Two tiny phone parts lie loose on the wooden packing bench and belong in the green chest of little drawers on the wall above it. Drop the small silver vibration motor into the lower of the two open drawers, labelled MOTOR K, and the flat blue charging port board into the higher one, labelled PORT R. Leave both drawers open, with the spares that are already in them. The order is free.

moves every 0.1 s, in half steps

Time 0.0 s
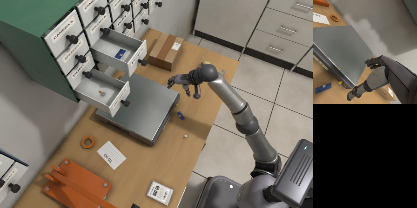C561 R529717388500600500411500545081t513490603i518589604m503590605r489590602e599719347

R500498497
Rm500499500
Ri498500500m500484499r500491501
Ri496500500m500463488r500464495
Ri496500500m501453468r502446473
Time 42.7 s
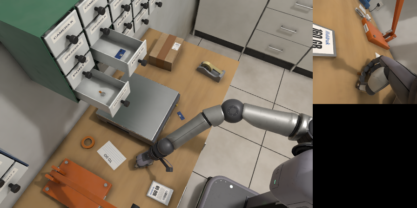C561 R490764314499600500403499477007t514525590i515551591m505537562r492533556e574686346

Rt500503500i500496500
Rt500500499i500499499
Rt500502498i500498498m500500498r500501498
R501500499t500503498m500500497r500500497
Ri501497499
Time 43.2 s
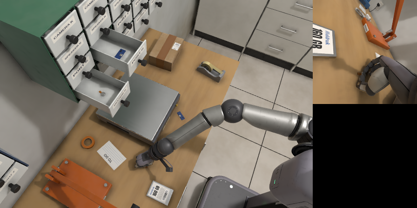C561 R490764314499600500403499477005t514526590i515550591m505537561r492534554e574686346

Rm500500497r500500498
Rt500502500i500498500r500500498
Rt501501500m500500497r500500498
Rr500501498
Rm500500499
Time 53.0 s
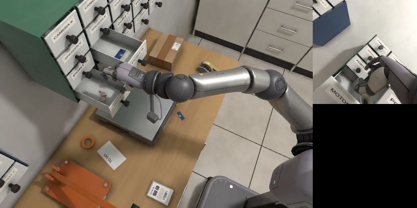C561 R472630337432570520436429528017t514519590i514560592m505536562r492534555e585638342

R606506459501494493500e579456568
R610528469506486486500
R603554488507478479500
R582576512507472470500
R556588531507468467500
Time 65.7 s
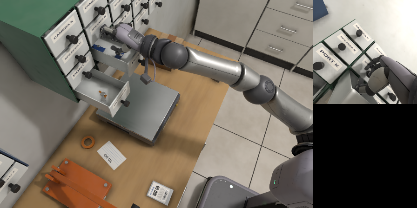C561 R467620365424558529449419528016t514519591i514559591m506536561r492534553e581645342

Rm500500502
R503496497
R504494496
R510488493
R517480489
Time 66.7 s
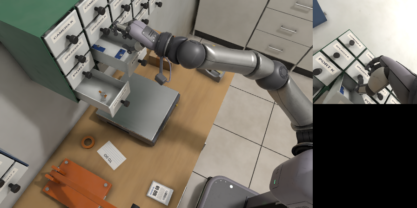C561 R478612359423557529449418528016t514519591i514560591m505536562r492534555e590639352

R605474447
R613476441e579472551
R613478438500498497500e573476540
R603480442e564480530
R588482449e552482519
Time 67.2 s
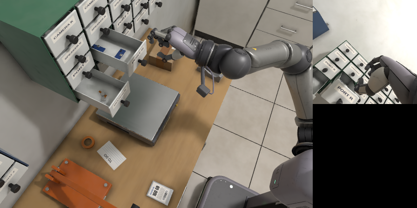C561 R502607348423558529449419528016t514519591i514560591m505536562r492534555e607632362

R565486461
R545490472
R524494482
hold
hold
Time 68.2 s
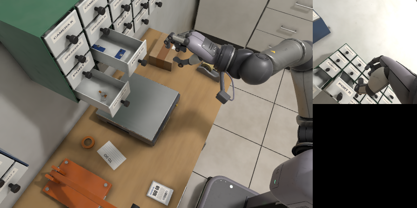C561 R510606343424558529448419527016t514519591i514560591m505536562r492534555e613630364

hold
hold
hold
hold
hold
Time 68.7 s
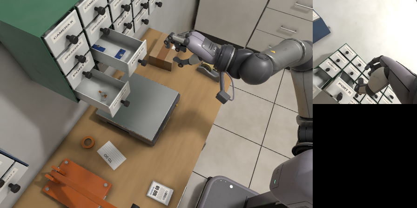C561 R510606343424558529448419527016t514519591i514560591m505536562r492534555e613630364

done
